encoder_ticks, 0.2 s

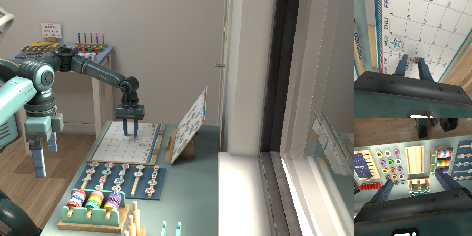R joints 129 69 -93 121 -59 110 -122, 316 -284 295, 0 0 -100, 0 100 0, 110. L joints 95 64 -109 90 -88 76 -72, 473 392 31, 0 0 -100, -99 14 0, 29. Torso joints 327. Base. Camera 576 -1168 795, 5 91 -41, 100 -5 2
3520,2828,987,3425,1375,3304,657,110,3131,2777,806,3077,1048,2908,1228,29,327,0,0,2048

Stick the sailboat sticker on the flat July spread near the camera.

3520,2827,987,3425,1375,3304,657,110,3117,2817,813,3015,1053,2906,1128,26,327,0,0,2048
